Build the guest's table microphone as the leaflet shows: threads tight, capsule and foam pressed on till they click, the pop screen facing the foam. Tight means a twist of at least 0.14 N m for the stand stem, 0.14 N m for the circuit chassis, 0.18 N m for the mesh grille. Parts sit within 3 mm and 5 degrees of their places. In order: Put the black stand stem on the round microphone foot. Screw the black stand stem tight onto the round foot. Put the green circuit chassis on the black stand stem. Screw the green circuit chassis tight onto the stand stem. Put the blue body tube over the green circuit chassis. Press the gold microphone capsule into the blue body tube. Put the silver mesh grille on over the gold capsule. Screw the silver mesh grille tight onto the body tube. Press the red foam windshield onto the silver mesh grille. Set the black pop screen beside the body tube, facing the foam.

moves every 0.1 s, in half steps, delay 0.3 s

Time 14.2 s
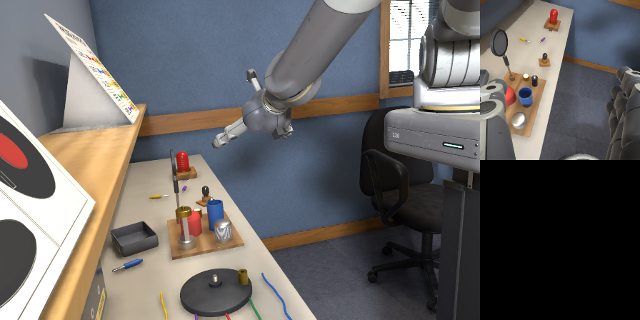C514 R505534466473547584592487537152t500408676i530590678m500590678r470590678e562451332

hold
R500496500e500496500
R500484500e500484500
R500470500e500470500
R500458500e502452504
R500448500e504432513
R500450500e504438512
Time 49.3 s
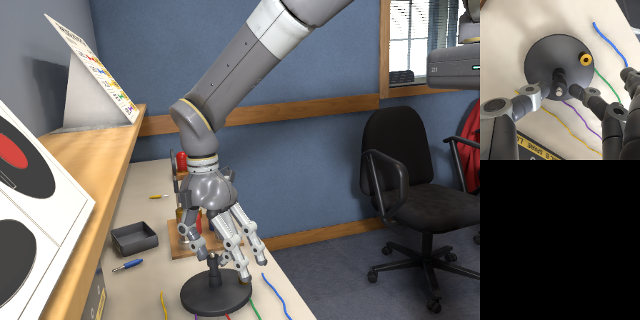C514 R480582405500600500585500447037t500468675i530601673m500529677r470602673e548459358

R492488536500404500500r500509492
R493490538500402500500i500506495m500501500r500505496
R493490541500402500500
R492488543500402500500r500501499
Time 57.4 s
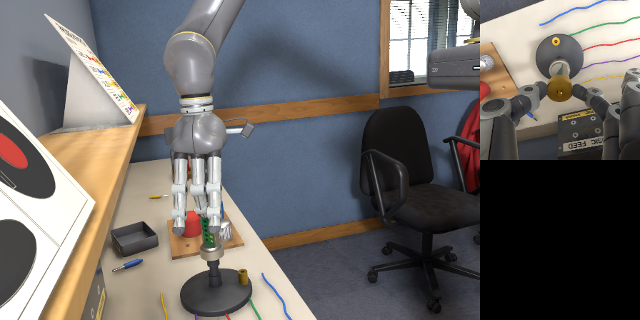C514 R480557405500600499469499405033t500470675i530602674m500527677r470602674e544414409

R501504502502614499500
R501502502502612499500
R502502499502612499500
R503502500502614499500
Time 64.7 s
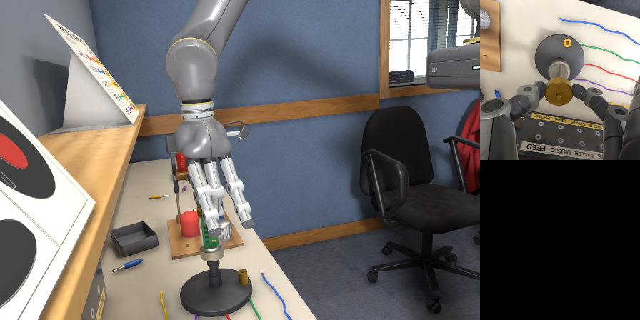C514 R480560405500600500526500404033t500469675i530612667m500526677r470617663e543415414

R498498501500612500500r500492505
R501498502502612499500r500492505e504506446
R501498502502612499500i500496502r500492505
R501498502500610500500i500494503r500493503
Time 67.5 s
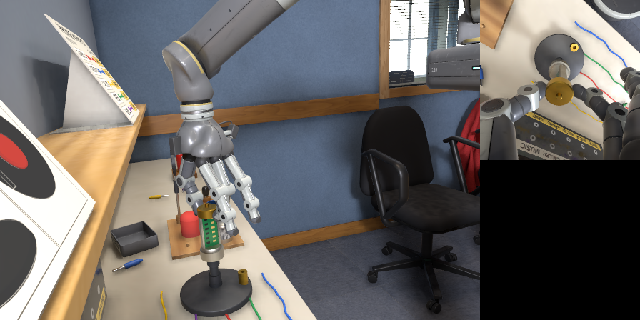C514 R480560406500600500565500424033t500469675i530595676m500526677r470595676e554453352

R502498499500500500500t500511497m500483495
Rt500499500m500501500
R500498500500490500500t500498500m500502500
R500500500500452500500t500498500m500503500
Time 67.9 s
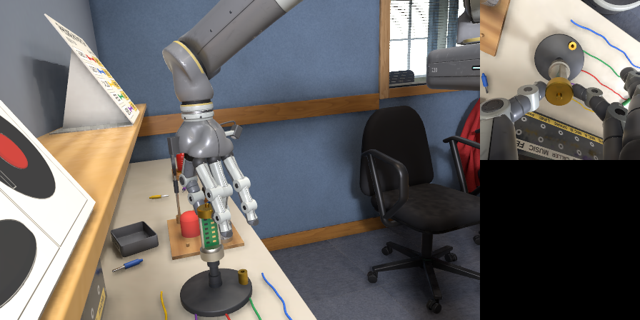C514 R480560406500600500564500423034t500469675i530595676m500527677r470595676e554453352

R500500500500414500500t500497500m500503500e496472511
R501500502500398500500m500503500
R501500502500396500500
R501500502500394500500i500511494m500503500r500511494
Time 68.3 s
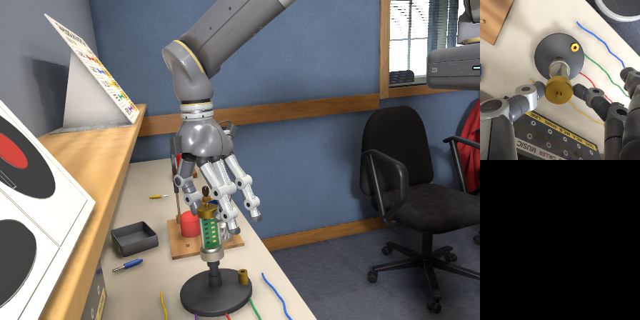C514 R480560405500600500586500449041t500466675i530595676m500530678r470595676e553450354

R501500502500392500500i500517491m500503500r500519489
R500500503500392500500t500499500i500517490r500520488
R498498501500392500500i500516490r500518488
R500498500500390500500i500513490r500511492
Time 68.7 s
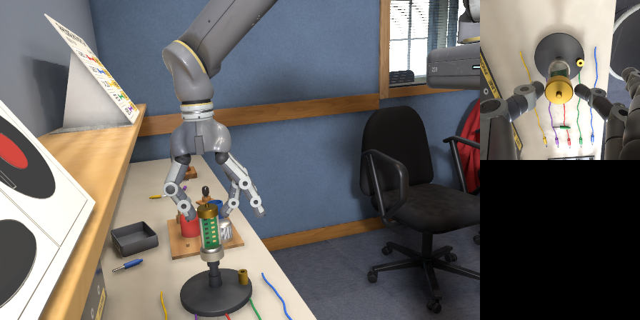C514 R480560406500600500596500528046t500464675i530604672m500533678r470604671e551440360

R501498502500388500500i500510492r500507494e493462538
R501500502500386500500
R500500500500386500500r500504496
R497498500500386500500i500505496
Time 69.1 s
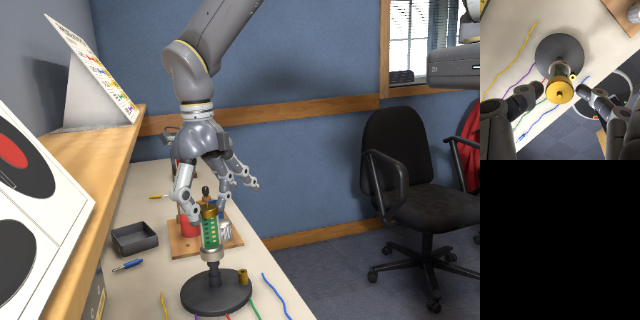C514 R480560406500600500542500591047t500463675i530620661m500534678r470622660e549431368

R500498500499386498500
R500500500499386498500i500502498e492474546
R500500500500386500500
R500500500500386500500
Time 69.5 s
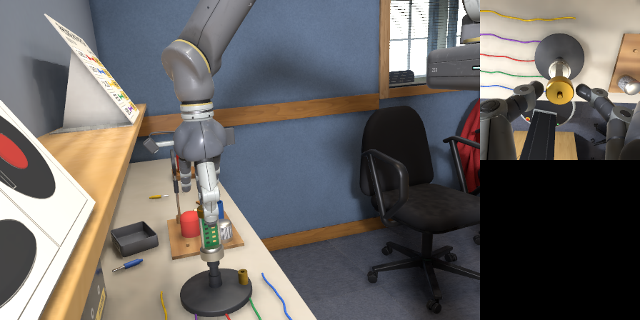C514 R480560406500600500456500590048t500463675i530624657m500534678r470621660e547424379

R500498500500386500500
R500498500499388498500
R502500499499386498500
R500500500500386500500
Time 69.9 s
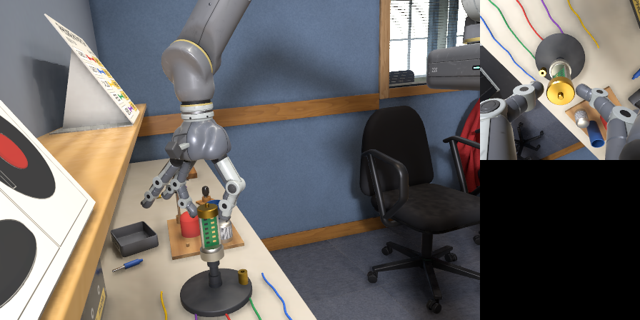C514 R479560406500600500403500522048t500463675i530625657m500534678r470621660e545419390

R500500500500388500500e497492542
R500500500500388500500
R500500500500386500500
R501498502500386500500
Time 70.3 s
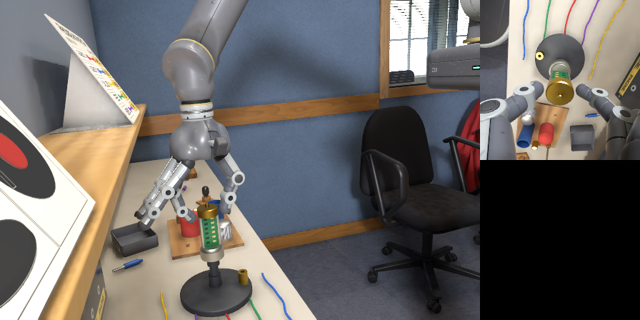C514 R480560405500600500421500439048t500463675i530625657m500534678r470621660e544416400

R501500502500386500500
R502500499499386498500e497500542
R502500499499386498500
R500500500500410500500
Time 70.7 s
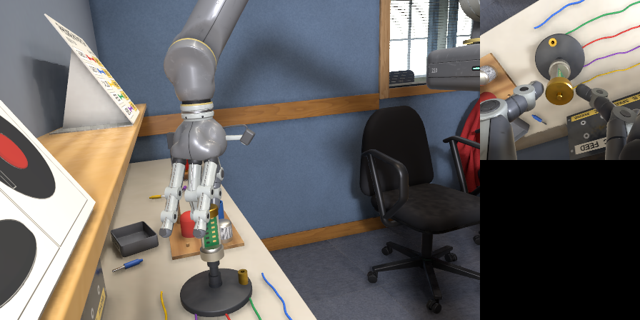C514 R480560405500600500497500400048t500463675i530625657m500534678r470621660e543415411

R500500503500456500500
hold
R500500500500500500500
R500500500
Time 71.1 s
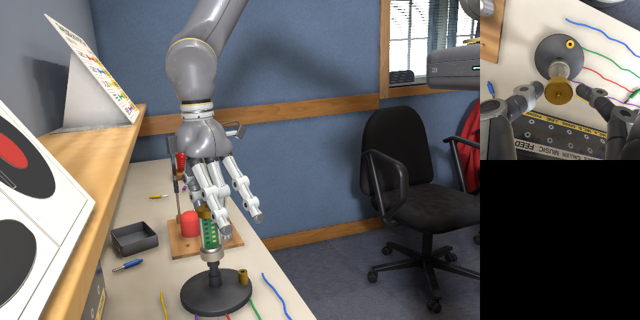C514 R480560406500600500558500419048t500463675i530625657m500534678r470621660e543416418

Rt500507500m500493500r500504497
Rt500502500m500497500
Rt500513497i500495504m500481495r500500499
Rt500499500i500499500m500496500r500501499
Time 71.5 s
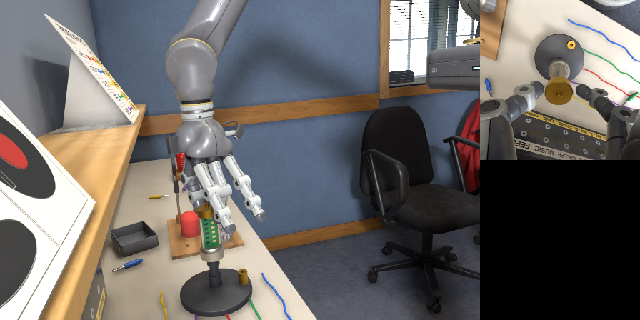C514 R480560406500600500558500419045t500464675i530625657m500533678r470622660e543416418

Rt500501500i500501499
Rt500515496i500498502m500479493r500497502
R500500500500522500500t500529490i500495504m500460482r500493506
R500500500500566500500t500535485i500492506m500452473r500492506
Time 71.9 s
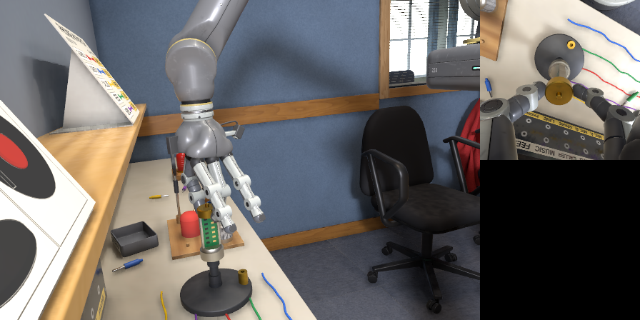C514 R480560405500600500558500419038t500467675i530623658m500528678r470624657e543416418

R502500499500598500500i500492506r500492506
R502500499500608500500t500534485i500492506m500451473r500492506
R500500500500610500500i500492505r500492505
R500500500500610500500i500492505r500492505e505500448
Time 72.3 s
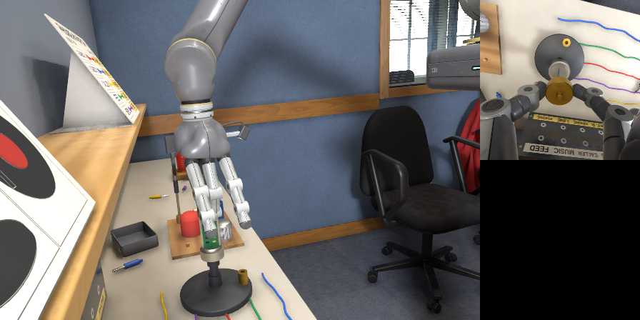C514 R480560405500600500518500402033t500470675i530616664m500527677r470616664e543415414

R500500500500610500500i500492505r500492505
R500500500502610499500i500492505m500450473r500492505
R501500502502608499500i500492504r500492505
R501500502500608500500i500491504r500492504
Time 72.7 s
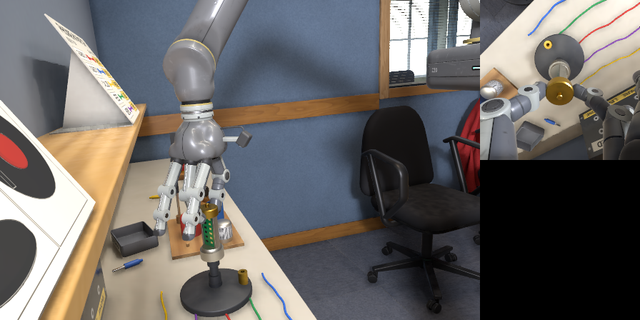C514 R479560405500600499437499422033t500470675i530606670m500527677r470606670e544416404

R501500502500610500500
R501500502502610499500
R503500500502608499500
R503500500500608500500i500499501r500498501e508520445
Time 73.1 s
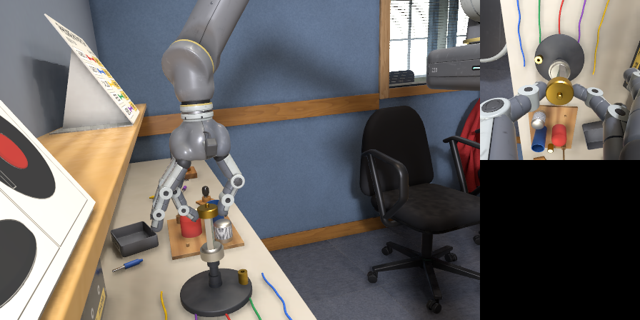C514 R479560406500600499400500495033t500470675i530596675m500527677r470597675e545418394

R503500500500610500500
R503500500500610500500
R503500500499608498500
R503500500499610498500
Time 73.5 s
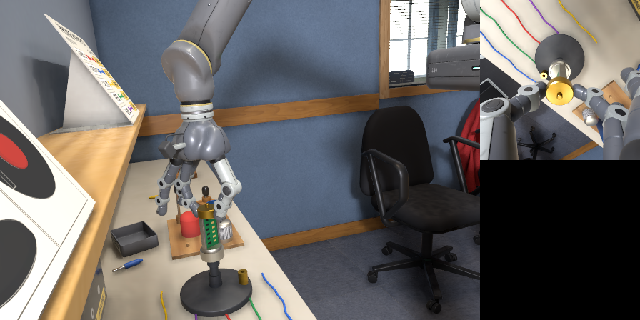C514 R479560406499600500431500572033t500470675i530595676m500527677r470595676e546422382

R503500500500610500500
R504500499500608500500
R504500499499610498500
R504500499499610498500e511542454
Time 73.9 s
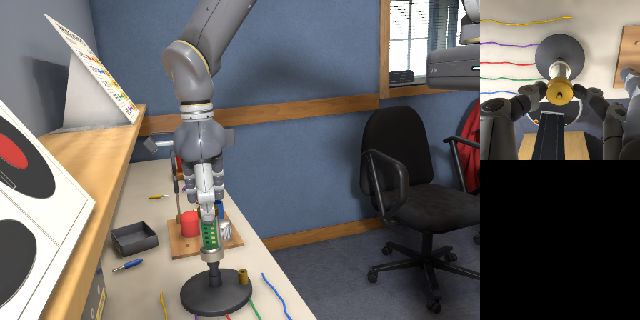C514 R479560406500600500508500600033t500470675i530595676m500527677r470594677e548428372

R504500499500608500500
R504500499500608500500
R503500497500608500500
R503500497500608500500
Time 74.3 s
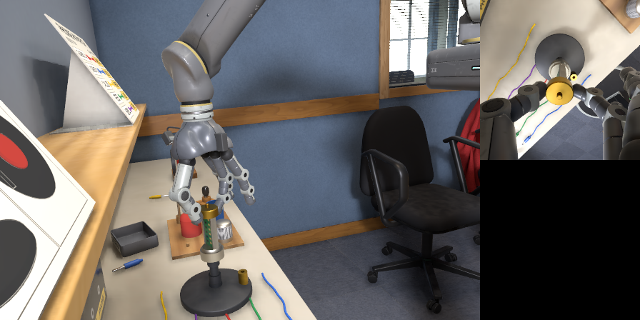C514 R480560406500600500580500560033t500470675i530595676m500526677r470594677e550437362

R503500497500606500500
R502500499500604500500
R502500499498590501500
R502498499498550501500
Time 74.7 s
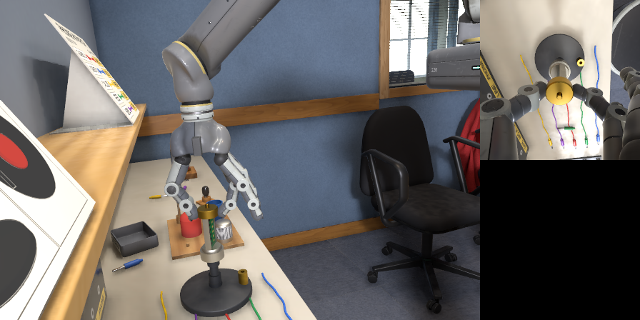C514 R480560406500600500598500481033t500470675i530595676m500526677r470594677e552446356

R502498499500514500500
hold
hold
Rt500523492m500465485
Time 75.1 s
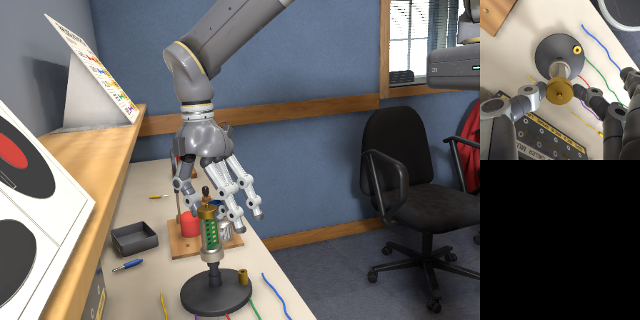C514 R480560406500600500582500443033t500470675i530595676m500526677r470594677e553450354

Rt500506499m500491498
Rt500499500m500501500
Rt500498500m500502500
R503494500500502500500t500497500m500503500
R501482502t500496500i500504498m500506500r500504498
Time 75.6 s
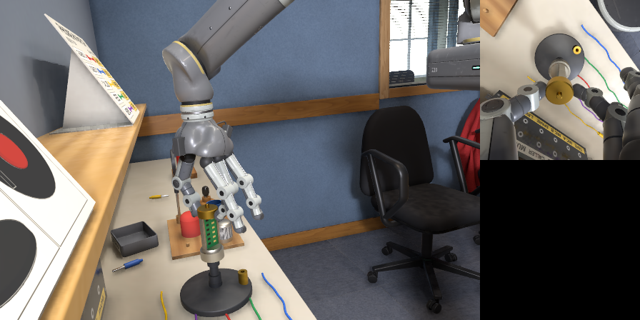C514 R480560405500600500582500443036t500468676i530595676m500528678r470594677e553450354

R503462503500498500500t500488500i500516492m500512500r500516491e507484496
R504448507500492503500t500488500i500520489r500520488e511468498
R515450527497470508500t500493500i500518488r500516490
R529458549496446514500t500498500i500513490r500513491
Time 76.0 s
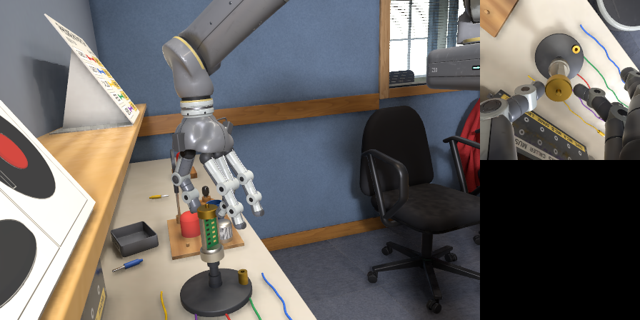C514 R480556406500600500582500443048t500463676i530600674m500534678r470599674e554448353

R532468559496436517500i500510492r500510493
R531474558499436517500i500507494r500509493
R527478556500438518500
R521482558501442520500i500502498e493422575
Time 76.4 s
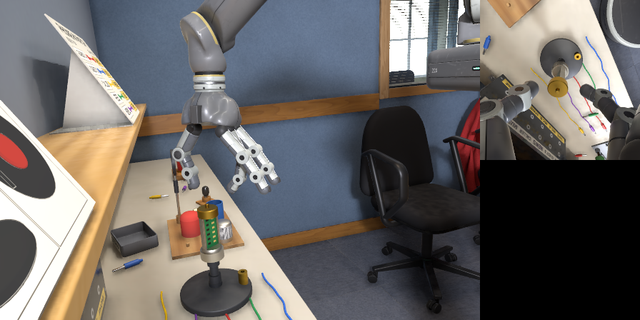C514 R485547414491599496596508475061t500456676i530620661m500541678r470620661e556432358

R514488562503444519500r500502498e491416603
R509492563504446520500e490426614
R502498567505446522500e487454601
R495504571507448523500r500503497
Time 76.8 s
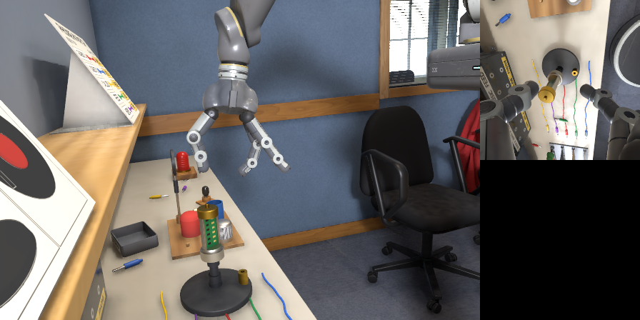C514 R489543427479597490595522520061t500456676i530624657m500541678r470623659e554415376

R490508572508450525500
R489514573511450525500
R487520574512450526500
R485524571511452528500
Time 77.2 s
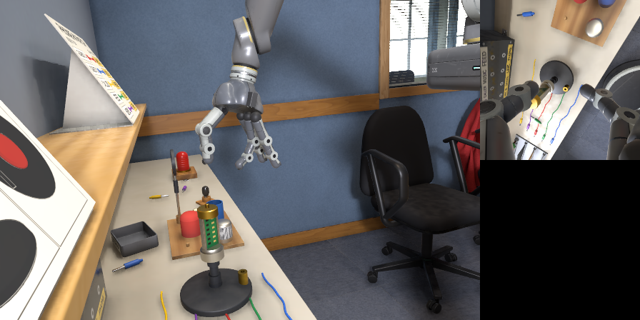C514 R488544442468593484574535557061t500456676i530624657m500541678r470622659e550408397

R486530567512454529500
R491536563515456529500
R491540560515458532500
R494548555515458532500e475556582
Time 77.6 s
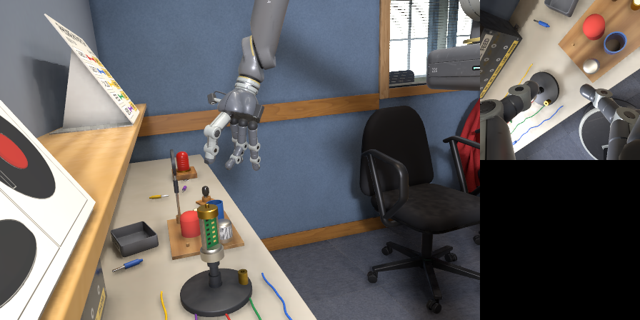C514 R485549458456587478540541582061t500456676i530624657m500541678r470622659e545413417

R497554552519458534500e477566578
R498558549520460536500
R499564548520462538500
R500568550522462541500
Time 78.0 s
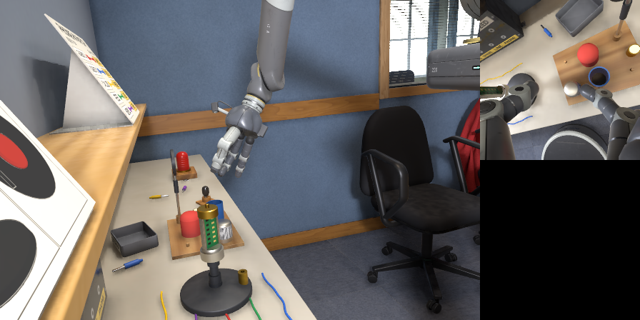C514 R483559470444578472501534594061t500456676i530624657m500541678r470622659e540424435

R502568548524464540500
R502564543524468537500
R502548530519478528500
R500524513509490513500
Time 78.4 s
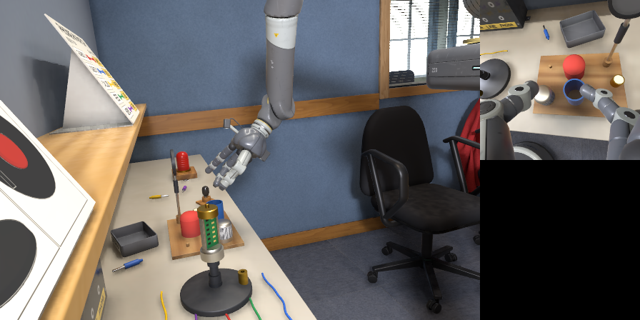C514 R482572481432565466466513593061t500456676i530624657m500541678r470622659e539442455

hold
hold
R502500499
R495510497
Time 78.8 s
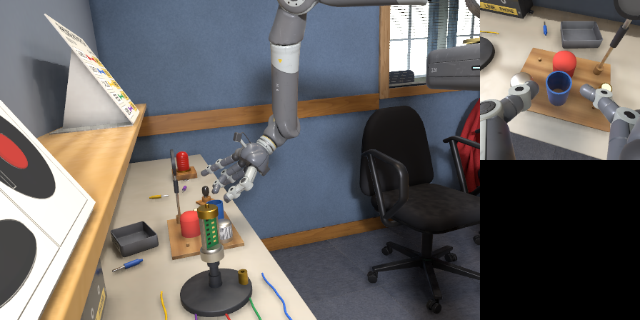C514 R482579485428559464455500589061t500456676i530624657m500541678r470622659e541452463

R484526490
R477538485
R478538487
R485526492
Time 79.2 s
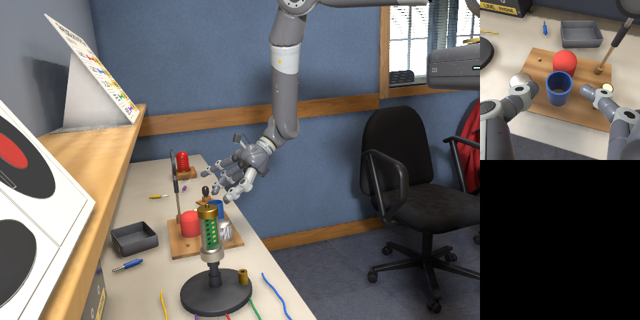C514 R481581484428559464455500589061t500456676i530624657m500541678r470622659e540454462

R493510495
hold
R500500500
hold
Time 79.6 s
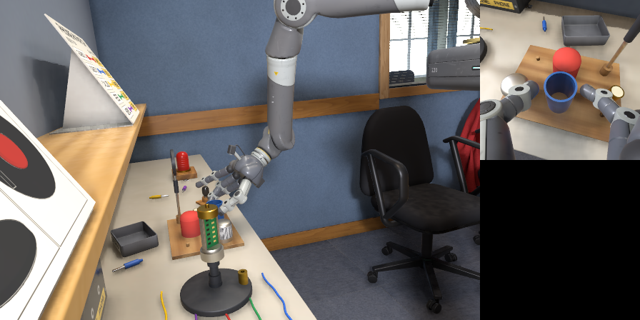C514 R477587482428559464455500589061t500456676i530624657m500541678r470622659e539459462

Rt500508500m500492500r500502498
Rt500512500m500489500
Rt500504500m500498500
Rt500509498i500498502m500487497r500501499
Rt500520494i500495504m500469489r500499501
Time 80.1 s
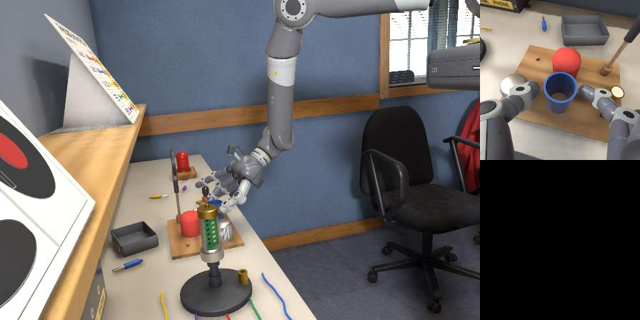C514 R477587482428559464455500590050t500461676i530624657m500535678r470622660e539459462

Rt500533488i500493506m500452478r500496504
R503488503t500535486i500492506m500452476r500493505
R503470510t500536486i500492506m500451476r500492506
R502454509t500535486i500492506r500492506
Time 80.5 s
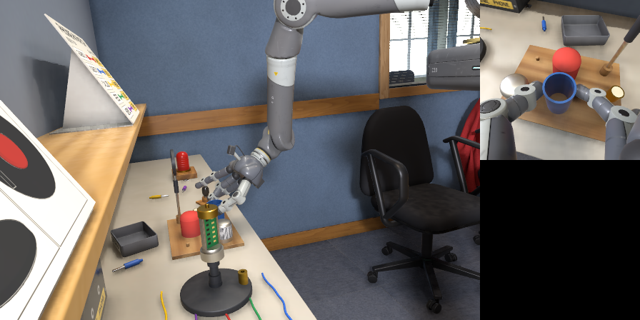C514 R477587482428559464455500590041t500466675i530620661m500530677r470619662e539459461

R503448497i500492505r500492505
R499442474501500502500t500534487i500492505m500451476r500494504e497444471
R496438446503502503500t500533487i500492505m500452477r500496502
R494430426504502502500i500492505r500495503
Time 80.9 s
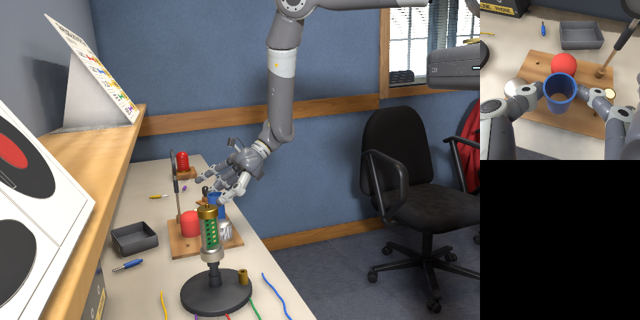C514 R478579483428559464456500590040t500467675i530610668m500530677r470609669e540451461

R495424417504502502500i500492504
R498422415503506500500i500493504m500453477r500495502
R501422412500508500500i500494503m500453478r500497501
R504422412497508500500r500497501
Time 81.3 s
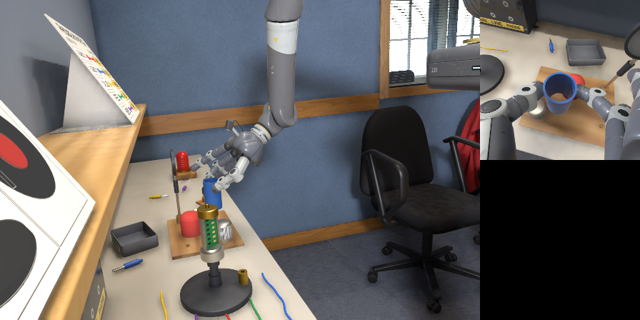C514 R477563469426559468458496591040t500467675i530601674m500530677r470603673e539434449

R505422414497508500500r500496502
R508424414497510500500
R508426411496510498500t500532488r500496502
R509434406496510498500
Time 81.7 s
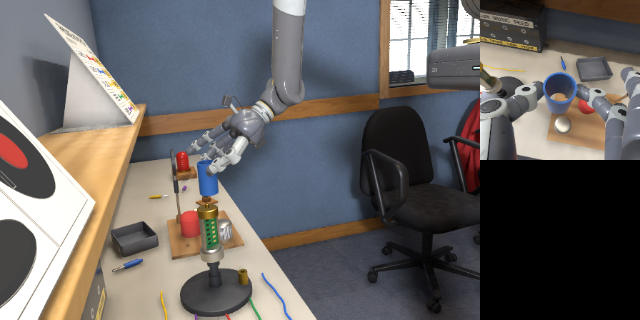C514 R478546450424559473464497593040t500467675i530595676m500531677r470599675e545414432

R509448400497510500500
R509472394498508501500
R508502393498506501500
R506522405
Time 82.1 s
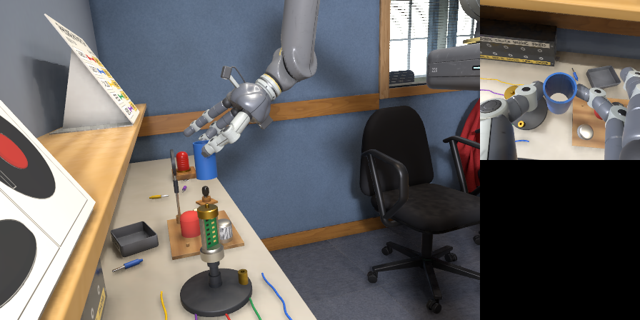C514 R480532429422559478472499596040t500467675i530595676m500531677r470595676e556399416

R503528426
R502520453
R502508480500500500500
hold
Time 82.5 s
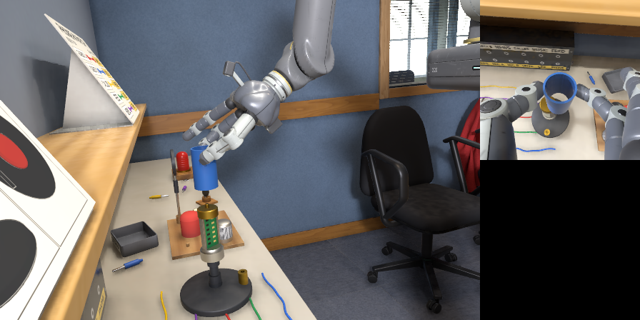C514 R481535409422559480475500597040t500467675i530595676m500530677r470595677e557400403

hold
hold
hold
R500510500
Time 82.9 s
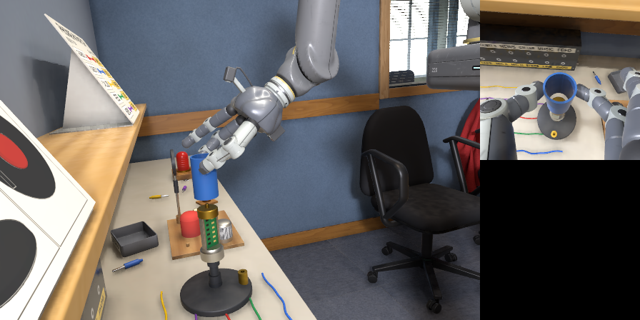C514 R481536406422559480475500597040t500467675i530595676m500530677r470595677e556401401

R500518500
R500518500
R500514500
R501510502
R501508502
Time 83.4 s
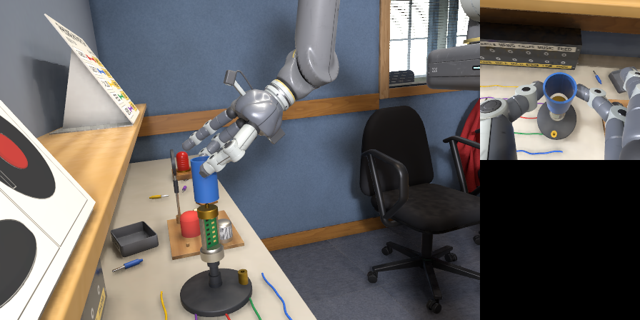C514 R481538406422559480475500597040t500467675i530595676m500530677r470595677e554403400

R501510502
R502510499
R502510499
R500510500
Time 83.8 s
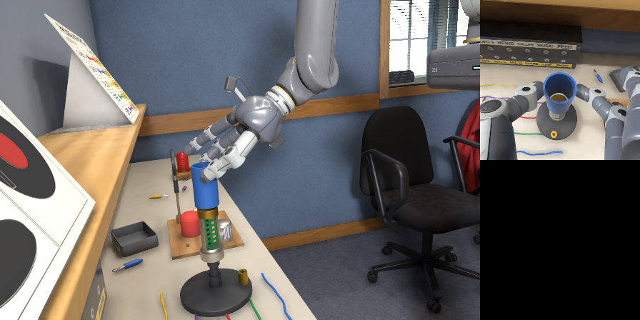C514 R481541406422559480475500597040t500467675i530595676m500530677r470595677e552405400

hold
hold
hold
R500518500
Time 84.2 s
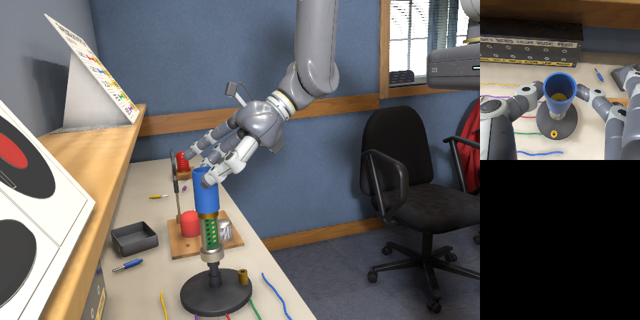C514 R481543406422559480475500597040t500467675i530595676m500530677r470595677e551407399

R500536500
R500544500
R500542500
R503542500
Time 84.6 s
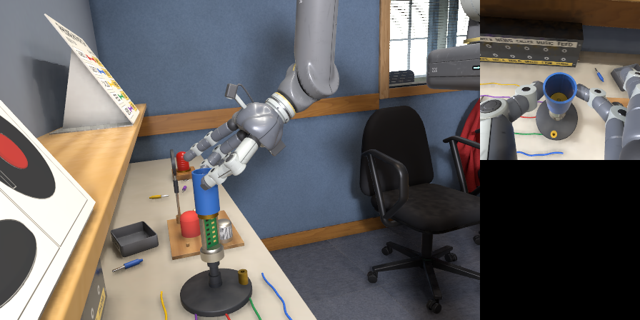C514 R482546406422559480475500597040t500467675i530595676m500531677r470595677e548411398

R502542499e476540502
R500538500
R501532502
R503522500
